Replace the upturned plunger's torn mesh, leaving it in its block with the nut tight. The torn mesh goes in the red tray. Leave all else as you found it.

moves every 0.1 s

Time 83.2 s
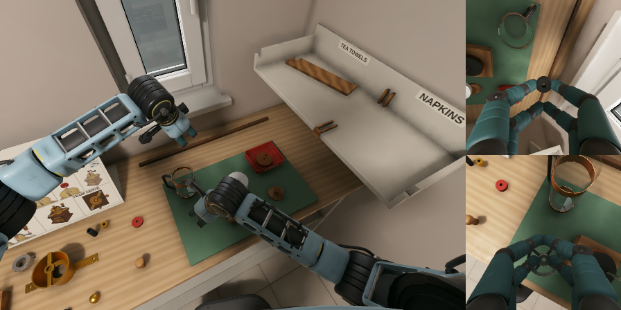C553 R476652316464590526560500580000t519493630i519506630m481516632r481485632e560615261 L462619360507591541436473572015t519516631i519485631m481494628r481506628e406575281

R525440511500506499500e507496512 Li504519491
R527442516500505500500e506495516 Li504519491
R530447524500504500500e506493521 Li504519492
R532452529500504500500 Li504518492
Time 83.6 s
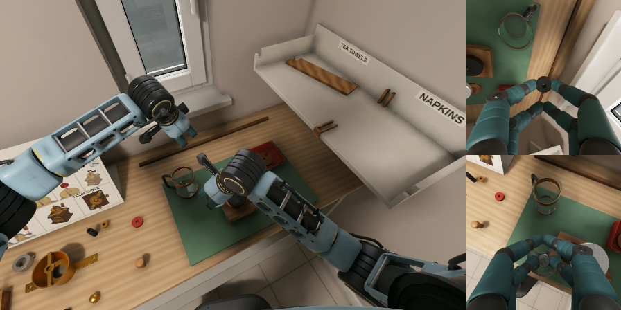C553 R485634322466590528564500577000t519493630i519506630m481516632r481485632e562613265 L462618360507591541436473572015t519516631i519485631m481494628r481506628e406575281

R535460535500505499500 Li504518492
R537470537500507499500 Li504518492
R531491532500509499500 Li504519492
R523511522500510500500 Li504519492
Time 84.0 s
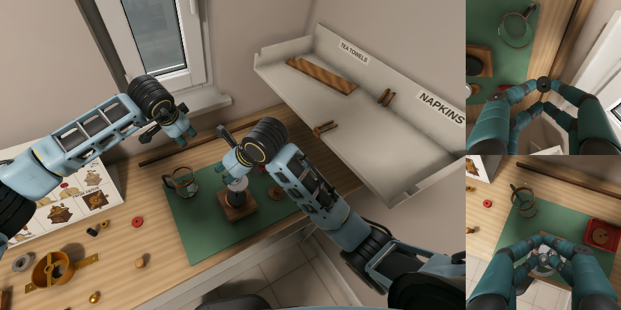C553 R495625332468590530569500572000t519493630i519506630m481516632r481485632e565611271 L462618360507591541436473572015t519516631i519485631m481494628r481506628e406575281

R514521513500509500500 Li504518492
R508519506501507500500 Li504518492
R504512502 Li504519492
Li504519492
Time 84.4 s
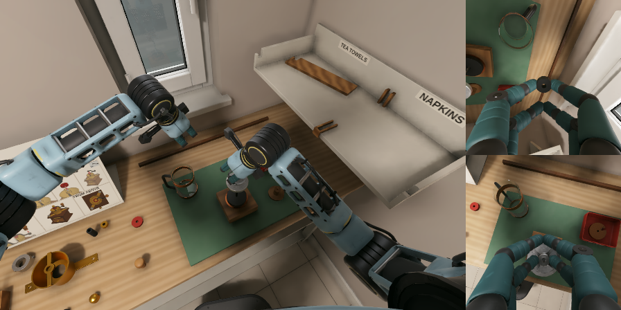C553 R499632336471590533575500566000t519493630i519506630m481516632r481485632e566611269 L462618360507591541436472572015t519516631i519485631m481494628r481506628e406575281

Li504519492
Li504519492
Li504519492
Li504519492
R500500498 Li504519492
R500503498 Li504519492
R500505498 Li504519492
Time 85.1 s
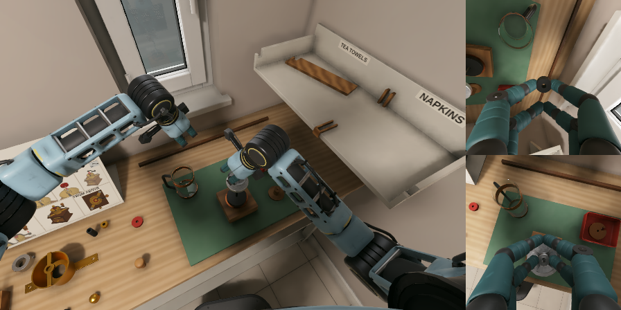C553 R499632336471590533575500566000t519493630i519506630m481516632r481485632e566612269 L462618360507591541436472572015t519516631i519485631m481494628r481506628e406575281

R500506498 Li504519492
R500506499 Li504519492
R500506499 Li504519492
R500507499 Li504519492
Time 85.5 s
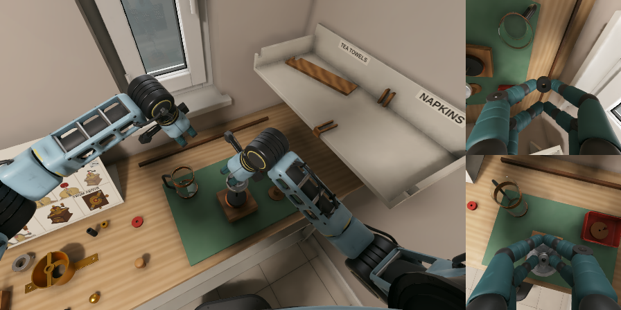C553 R499635336471590533575500566000t519493630i519506630m481516632r481485632e567612268 L462618360507591541436472572015t519516631i519485631m481494628r481506628e406575281

R500507499 Li504519492
R500506499 Li504519492
R500506499 Li504519491
R500505499 Li504519491
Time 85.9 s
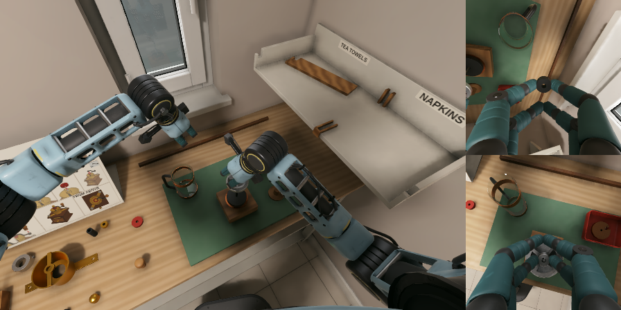C553 R499637336471590533575500566000t519493630i519506630m481516632r481485632e567612267 L462618360507591541436472572015t519516631i519485631m481494628r481506628e406575281

Li504519492
Li504518492
Li504518492
R501500498 Li504518492
Li504518492
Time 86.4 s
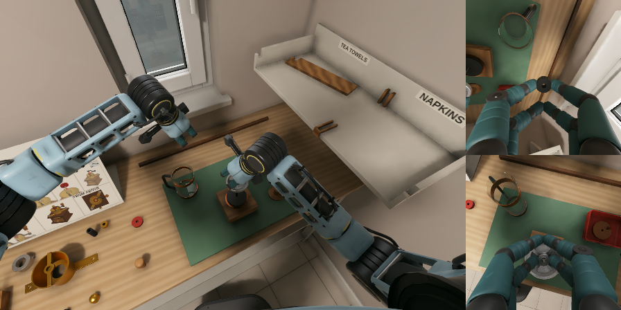C553 R499638336471590533575500566000t519493630i519506630m481516632r481485632e567612267 L462618360507591541436472572015t519516631i519485631m481494628r481506628e406575281

Li504518492
Li504518492
Ri500498499m500493497r500507497 L502500498500499500500i504518492
Rt500497500i500503500m500496498r500503498 L505500496499497499500i504518492
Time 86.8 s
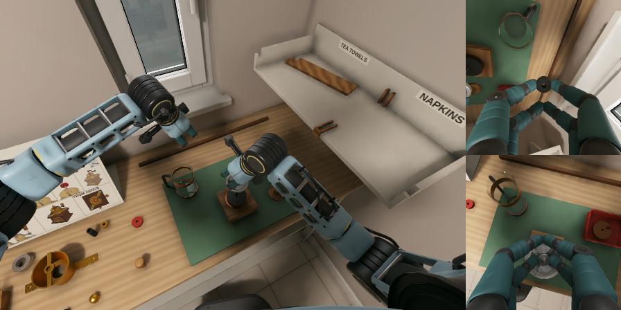C553 R499638336471590533575500566000t519493630i519506630m481516632r481485632e567612266 L462618360507591541436472571015t519516631i519485631m481494628r481506628e406575281

R500497499t500491501i500509501m500501499r500498499 L511502493497493499500i504518492
R500492499t500488501i500512501m500503500r500496500 L519504489494487498500i504518492
R502488496501501501500m500503500r500496500 L528507484491481497500i504518492
R508486489504501504500t500495500 L537509479489475496500i504518492
